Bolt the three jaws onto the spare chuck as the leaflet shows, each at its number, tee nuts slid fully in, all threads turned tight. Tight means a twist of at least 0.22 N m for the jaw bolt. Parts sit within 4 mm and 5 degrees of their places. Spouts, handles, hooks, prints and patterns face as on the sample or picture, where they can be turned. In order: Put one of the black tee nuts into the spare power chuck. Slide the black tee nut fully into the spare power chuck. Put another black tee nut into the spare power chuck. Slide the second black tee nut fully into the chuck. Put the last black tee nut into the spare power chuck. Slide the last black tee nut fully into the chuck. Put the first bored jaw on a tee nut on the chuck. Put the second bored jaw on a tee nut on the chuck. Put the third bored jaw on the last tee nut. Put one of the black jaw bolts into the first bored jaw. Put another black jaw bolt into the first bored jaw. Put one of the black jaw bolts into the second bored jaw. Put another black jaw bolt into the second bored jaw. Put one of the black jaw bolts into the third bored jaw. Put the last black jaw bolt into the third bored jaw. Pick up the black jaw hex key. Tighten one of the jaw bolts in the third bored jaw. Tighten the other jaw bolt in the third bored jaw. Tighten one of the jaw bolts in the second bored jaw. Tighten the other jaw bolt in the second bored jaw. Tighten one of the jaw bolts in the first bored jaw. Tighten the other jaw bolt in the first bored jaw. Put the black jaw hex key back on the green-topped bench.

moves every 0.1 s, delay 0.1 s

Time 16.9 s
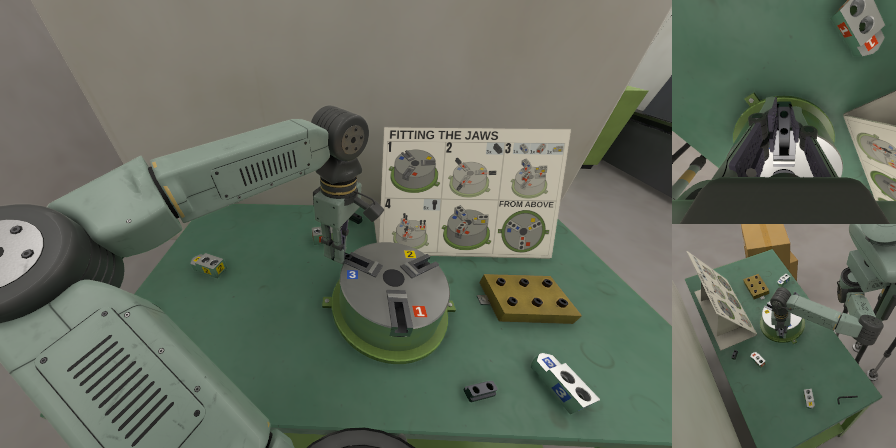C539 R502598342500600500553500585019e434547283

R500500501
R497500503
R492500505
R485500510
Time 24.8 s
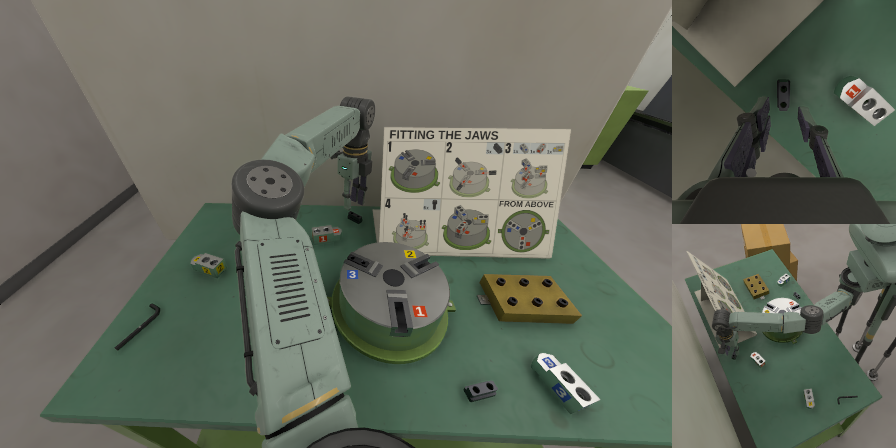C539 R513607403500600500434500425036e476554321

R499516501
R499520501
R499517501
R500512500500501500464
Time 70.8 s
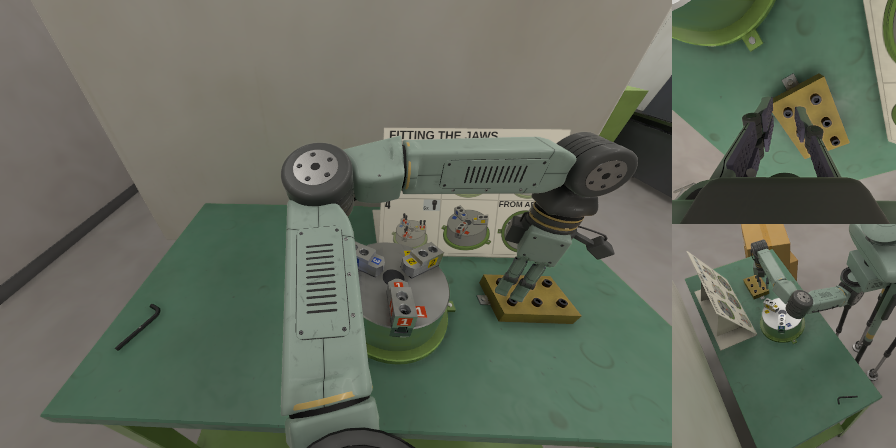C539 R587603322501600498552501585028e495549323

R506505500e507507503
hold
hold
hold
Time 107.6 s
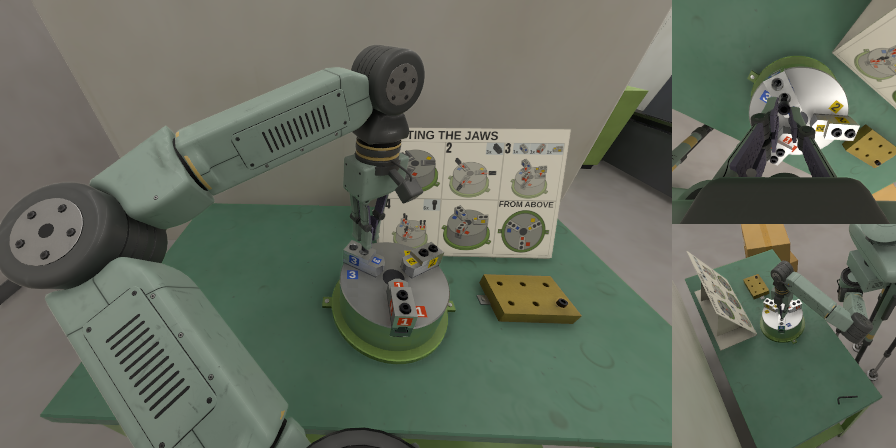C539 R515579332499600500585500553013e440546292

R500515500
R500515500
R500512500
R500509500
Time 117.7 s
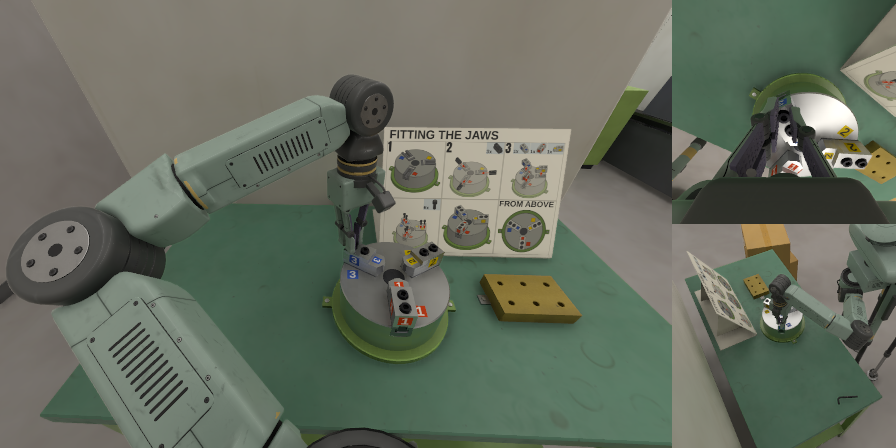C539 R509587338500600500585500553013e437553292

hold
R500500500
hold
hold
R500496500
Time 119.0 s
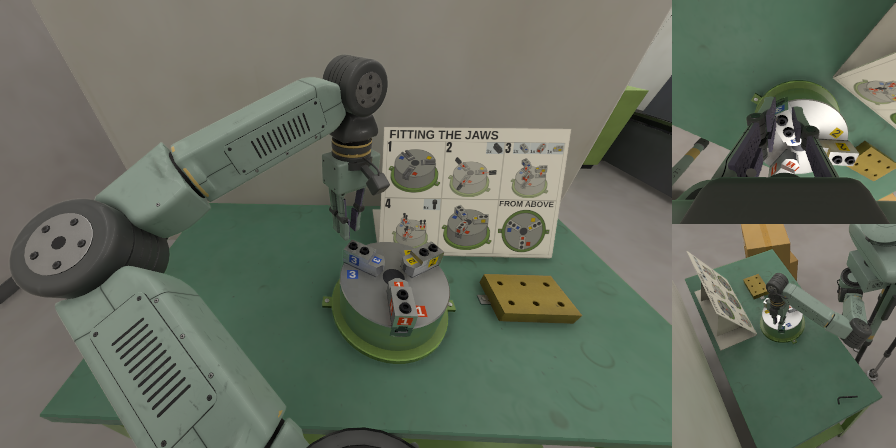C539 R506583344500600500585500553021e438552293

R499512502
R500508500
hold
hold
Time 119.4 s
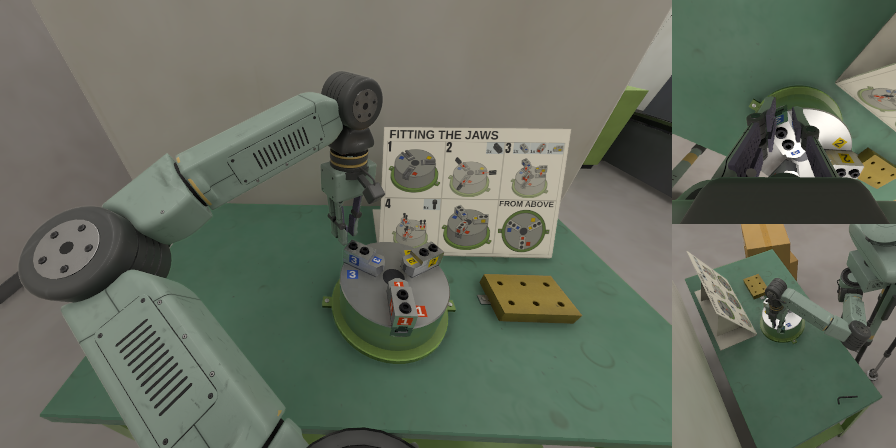C539 R506587345500600501585500553021e437554293

hold
R500495500e500493499
R500486500e500484499
R500479500e500479499
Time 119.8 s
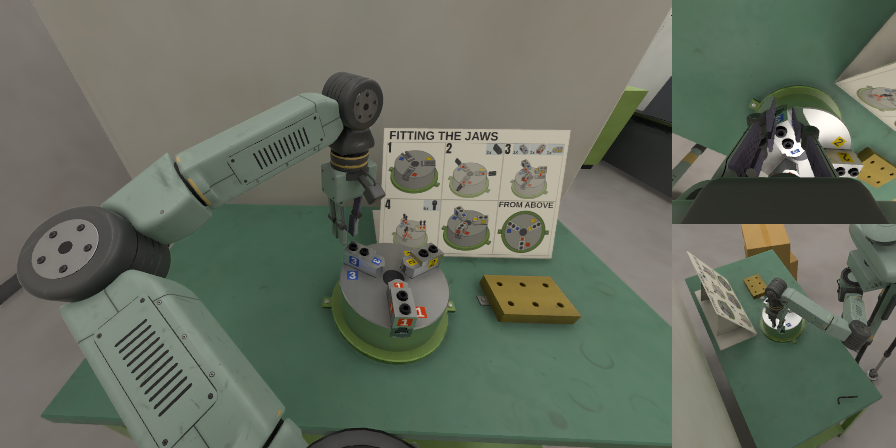C539 R506587344500600501585500553021e437555293

R500478500e500479500
R500482500e499481500
R500489500e499487500
hold
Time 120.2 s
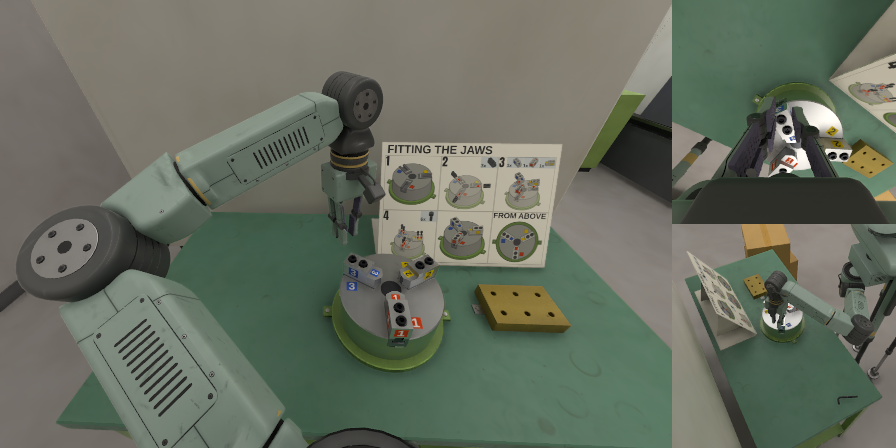C539 R506587345500600501585500553021e437554293

hold
hold
hold
hold
B497498500
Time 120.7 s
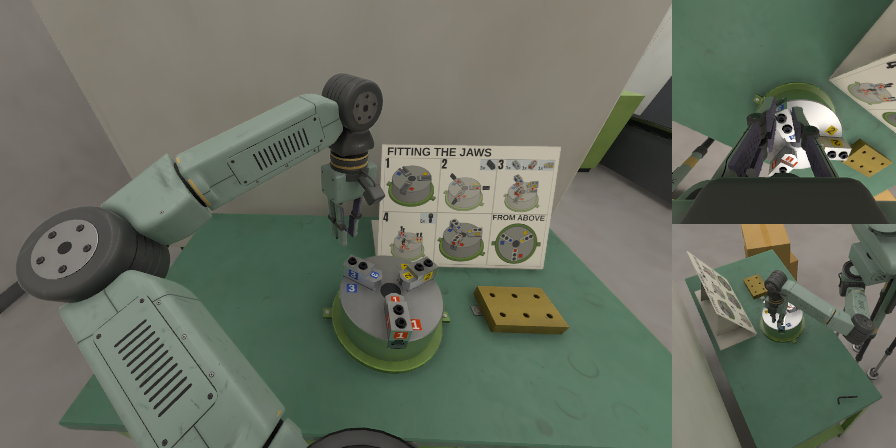C539 R506587345500600501585500553021e437554293

B489491500
B478482500
R501498498500500500500 B472478500
B476481500
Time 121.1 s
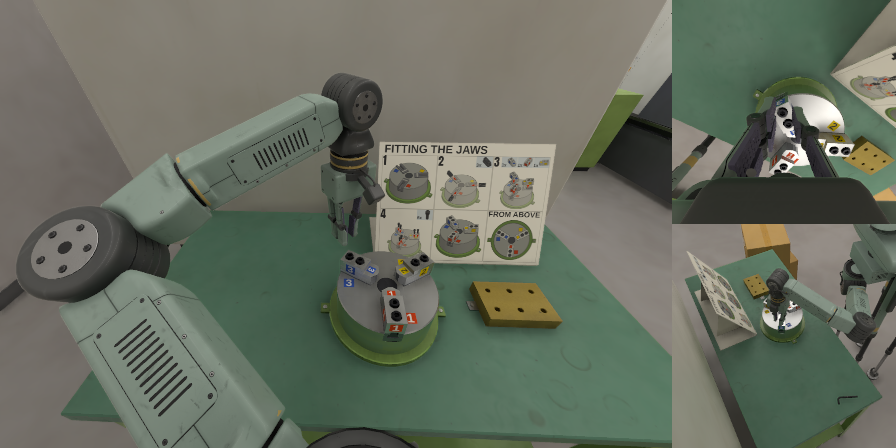C539 R506587344500600500585500553021e438554291

B488490500
hold
hold
hold
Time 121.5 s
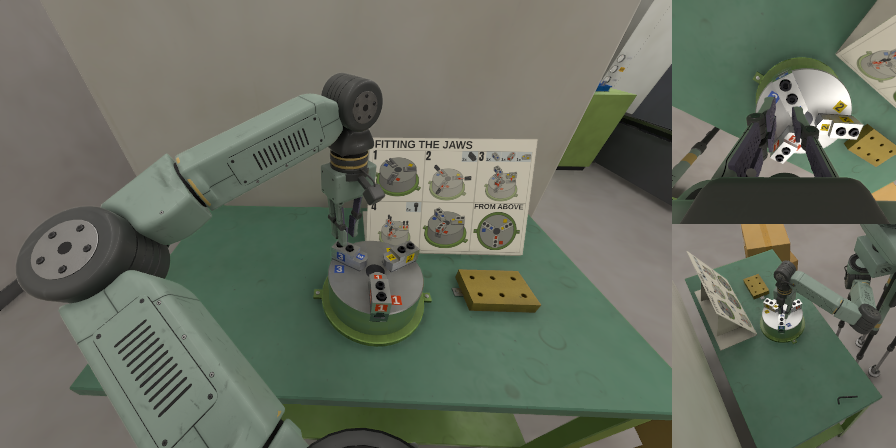C539 R506587345500600500585500553021e437554293

hold
hold
hold
B501496500
B502489500
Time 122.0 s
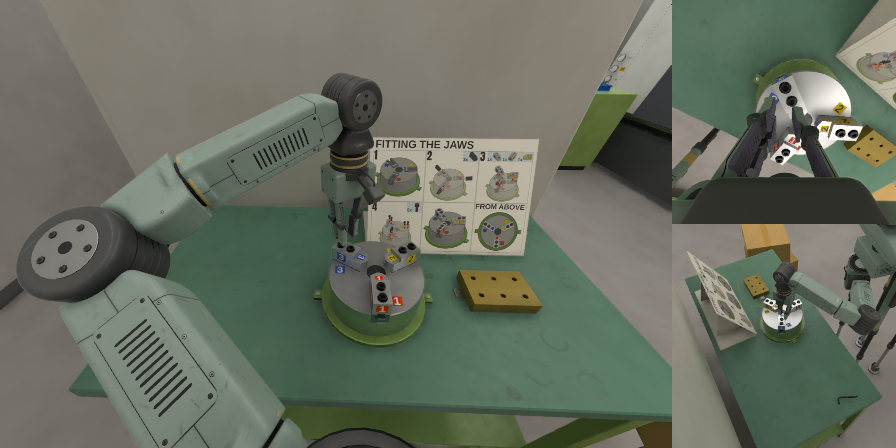C539 R506587345500600500585500553021e438554293

B503483500
B503484500
B502491500
hold
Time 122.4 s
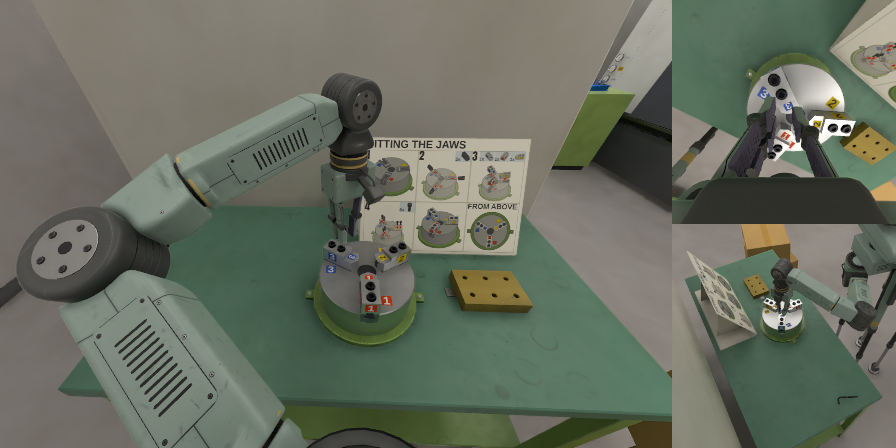C539 R506587345500600500585500553021e437554293

hold
hold
hold
hold
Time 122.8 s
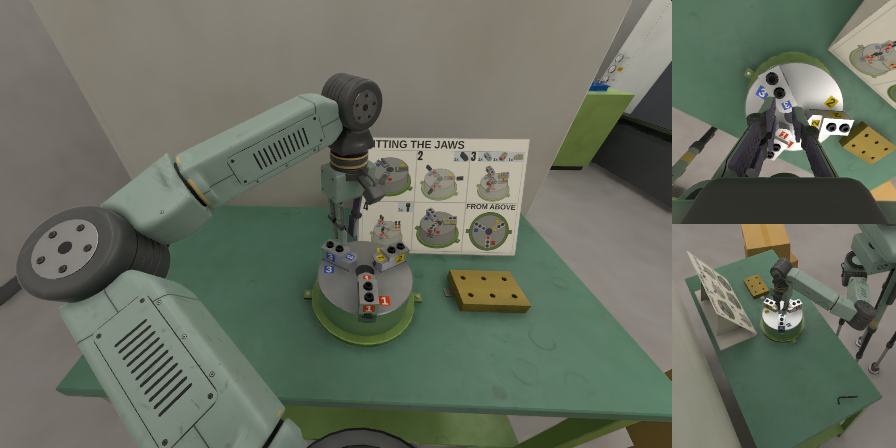C539 R506587345500600500585500553021e437554293

hold
R495500499500497500500
R488500498500494500500
R477500496500488500500
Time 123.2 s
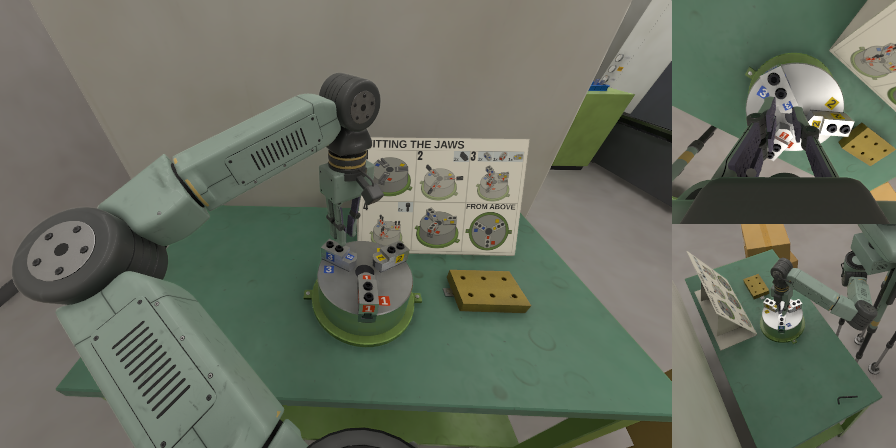C539 R504587344500600500583500556021e436554291

R467500494500482500500
R457500492500476500500e480497465
R449500491500473500500e481485453
R446500490500471500500e484484451
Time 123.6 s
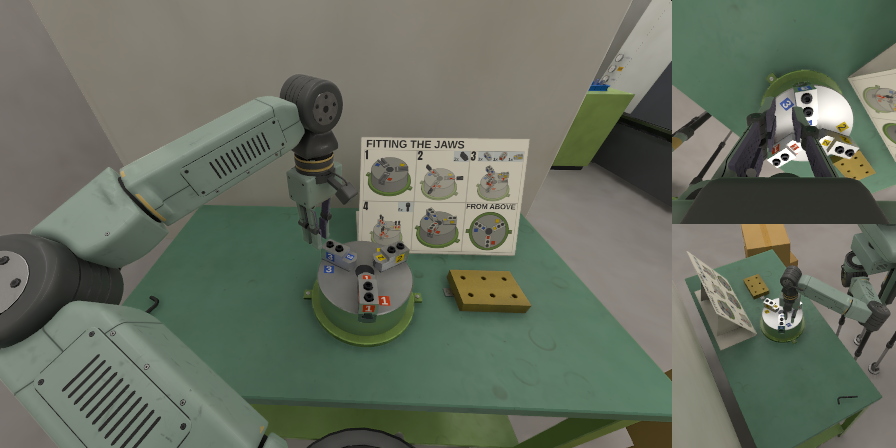C539 R486587341500600501559500581021e428551276

R446499490500470500500e486493457
R445501490500470500500e488499461
R444504490499471500500e490501464
R444507490499470500500
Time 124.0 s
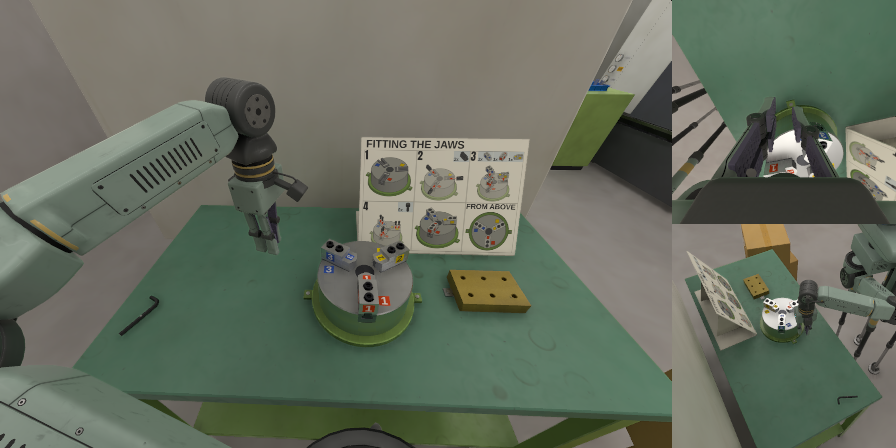C539 R462588337501600500519500598021e422550259

R445510490500470501500
R445515490500470501500
R445519490500470500500
R445523491500470500500
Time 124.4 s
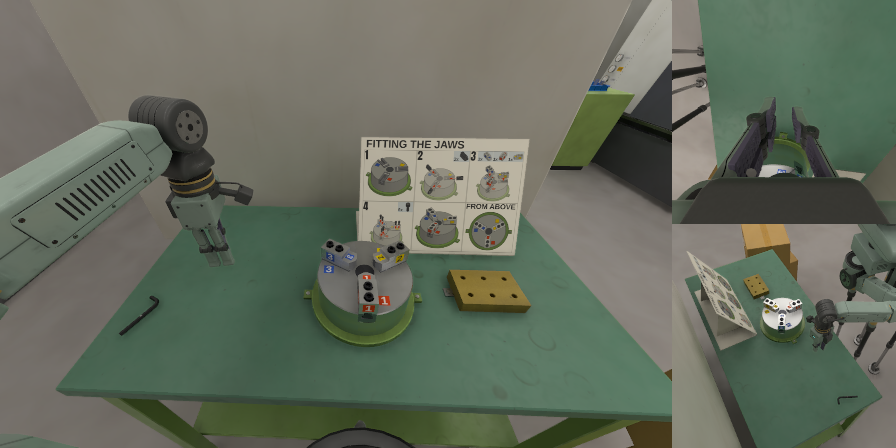C539 R438594332501600500474500597021e420553246

R445527490500471501500
R445531490500471501500
R445533490500470501500
R448532491500471501500
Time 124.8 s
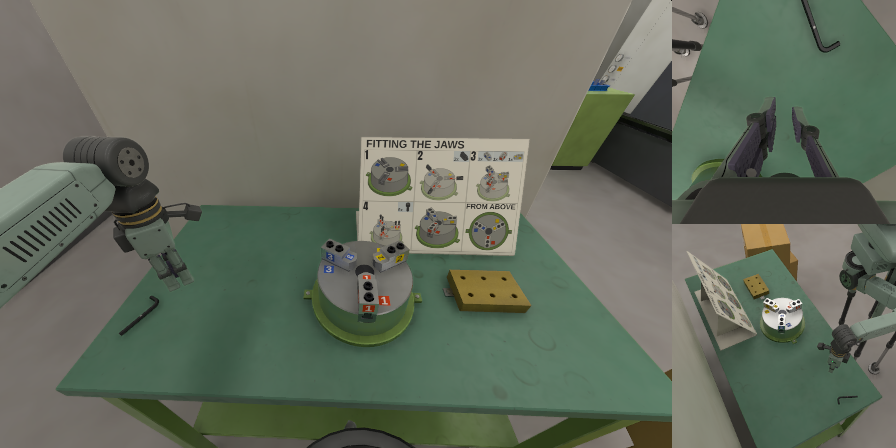C539 R417605329501600500439500579021e418557240

R450531491500473501500
R456527493500477501500
R465521495500481501500
R477514497501487501500
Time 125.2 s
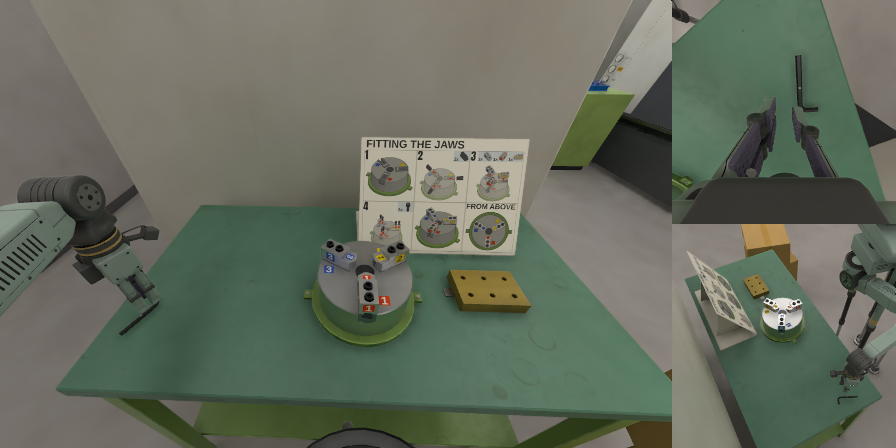C539 R395619325500600500412501548021e416564237

R487509498501493500500
R494504499500497500500
hold
hold
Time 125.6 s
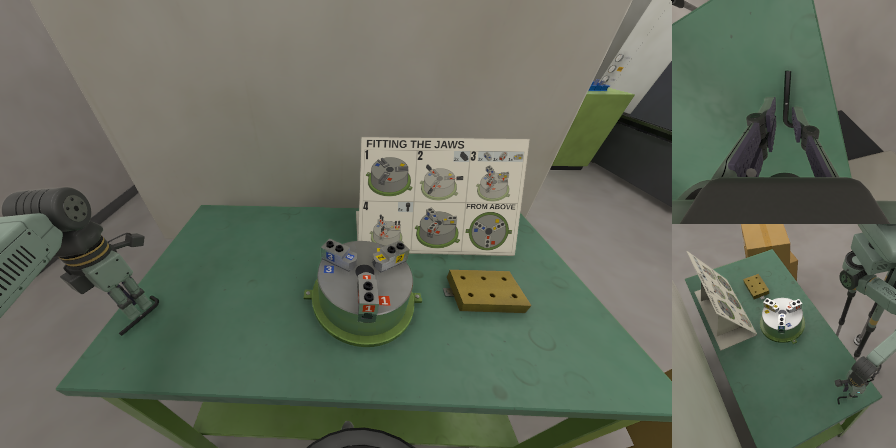C539 R391621324501600500409501542021e416565237

hold
hold
R499503501500501501500
R498508501500502501500
R498515501500503500500
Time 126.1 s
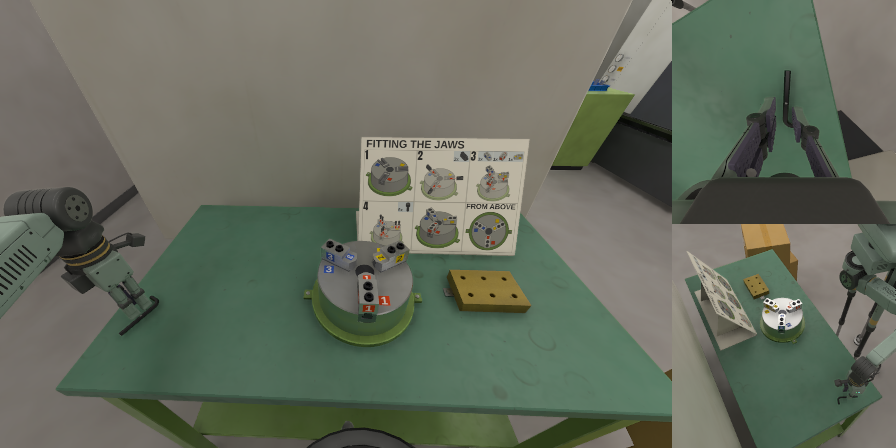C539 R391622324499600500409500543021e416565237

R499519500
R499517500
R500512500
R500506500
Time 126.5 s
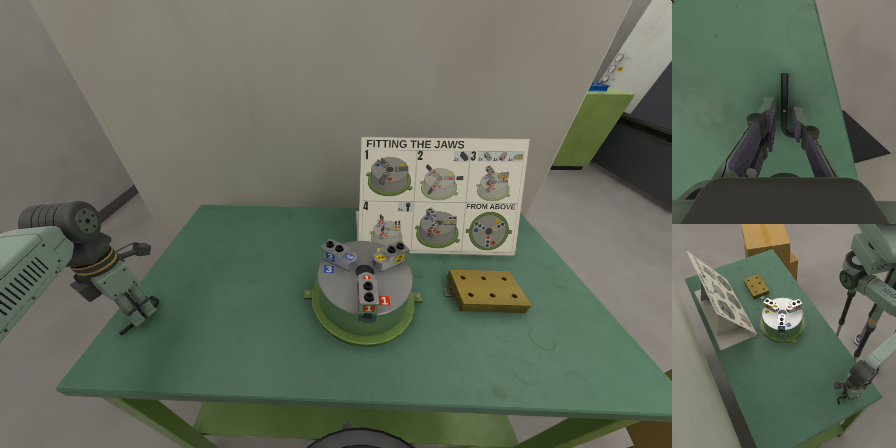C539 R391629324500600500410500545021e415569237

R500504500
hold
R500501500500500500479
hold
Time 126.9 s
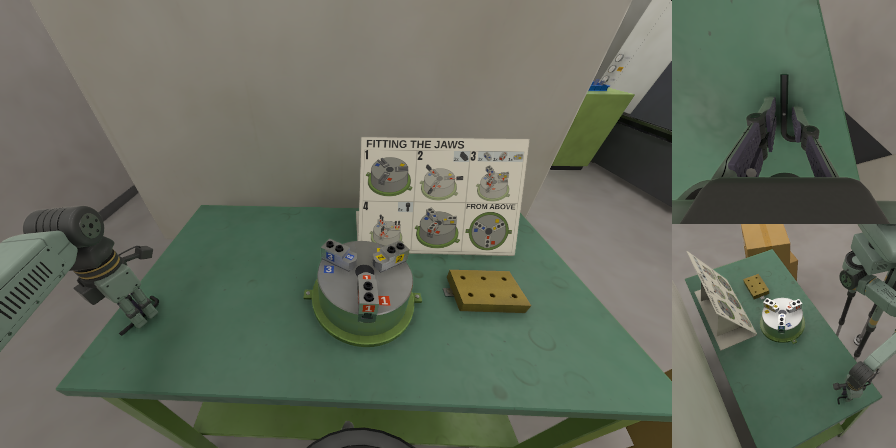C539 R391630324500600500410500545021e415569237

hold
hold
hold
hold
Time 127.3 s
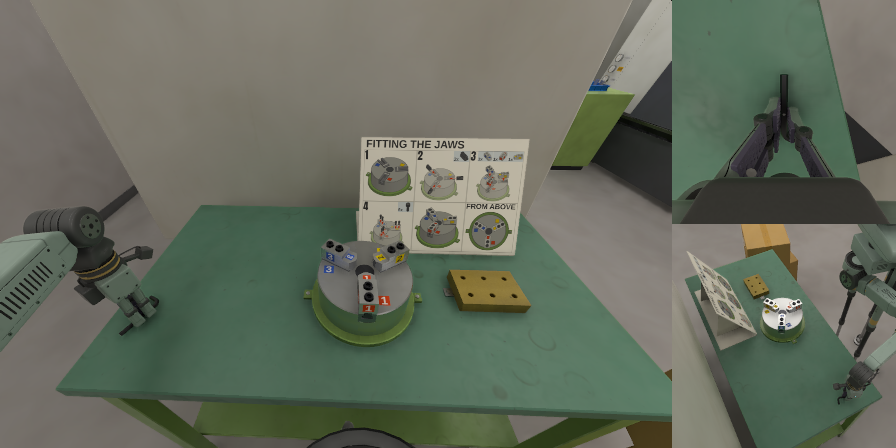C539 R391630324500600500410500545008e415569237

hold
hold
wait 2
R500493500
R500486500
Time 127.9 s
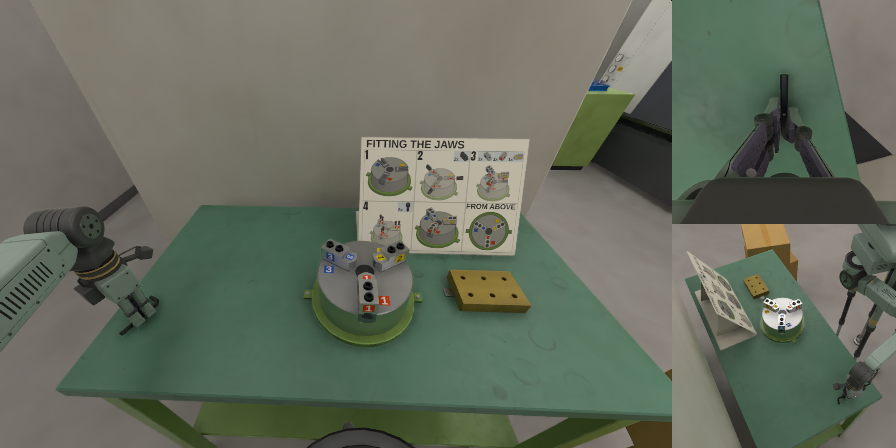C539 R391630324500600500410500545008e415569237

R500479500
R500477500
R500482500
R500491500
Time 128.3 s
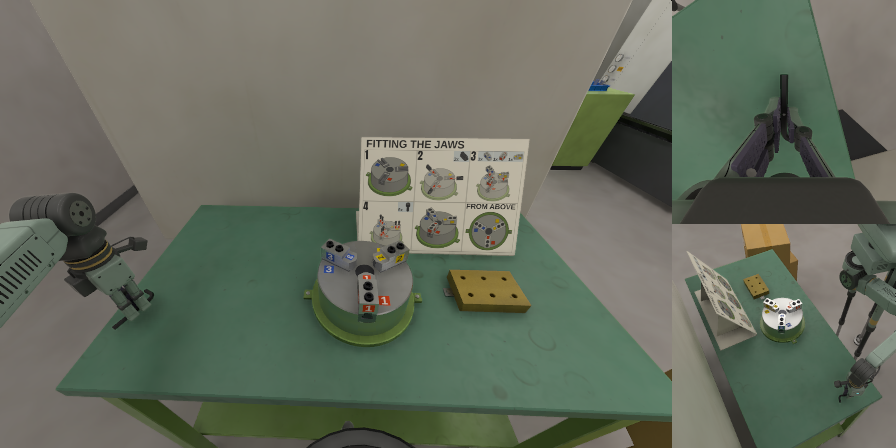C539 R391623324500600500410500544008e416566237

hold
hold
hold
B497498500
B490490500
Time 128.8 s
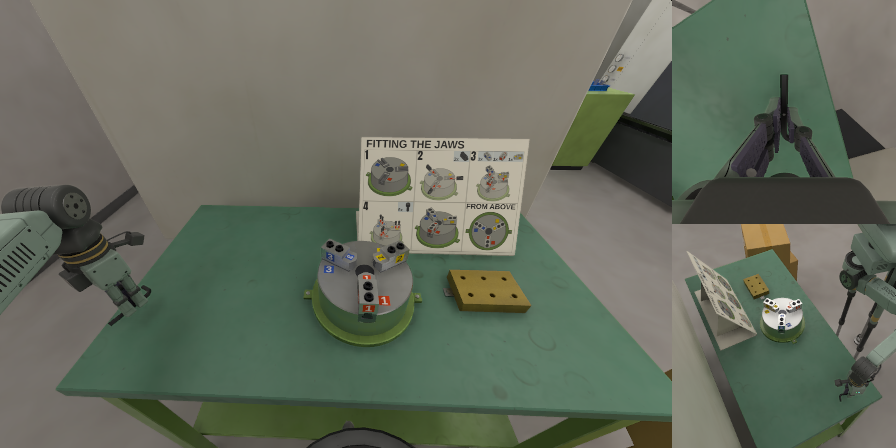C539 R391620324500600500410500545008e416564237

B481480500
B473473500
R501498499 B470470500
B473473500
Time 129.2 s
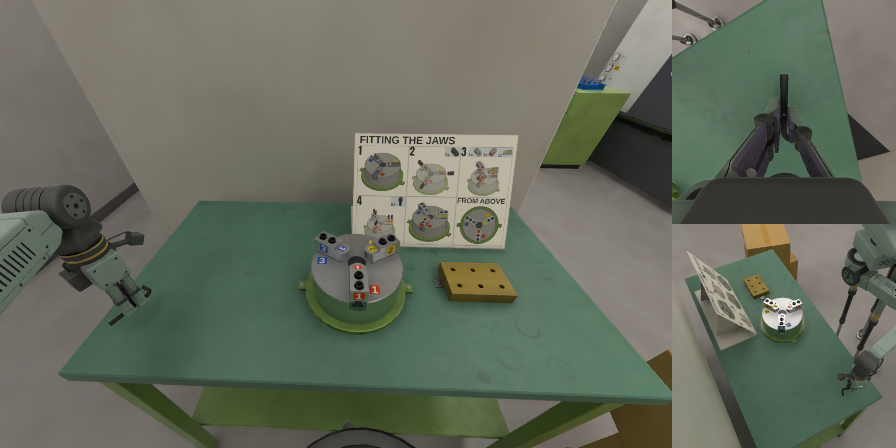C539 R390620324500600500410500545008e417564236

B480479500
B490489500
hold
hold
